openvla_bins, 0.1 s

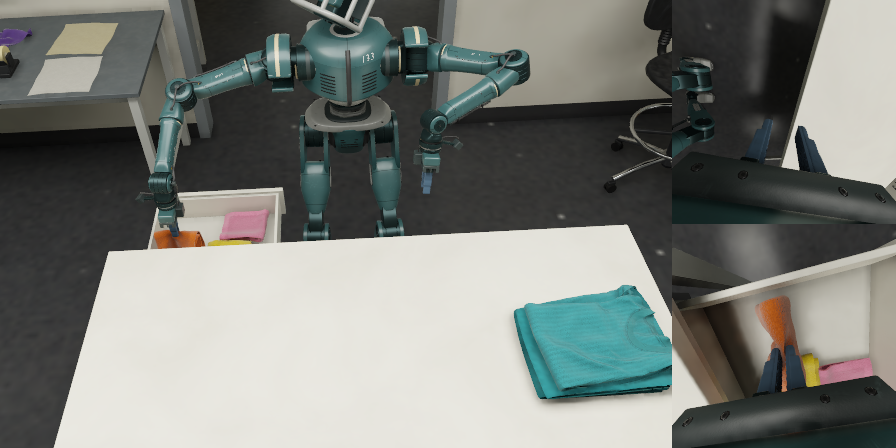R -516 24 2124, 3 70 72, -3 -72 70, 7. L 271 -113 1993, -4 86 51, 0 51 -86, 33. Base. Camera 2281, -4 -70 -71

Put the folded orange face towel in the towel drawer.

128 126 131 128 128 128 11 128 128 128 128 128 128 76 128 128 128
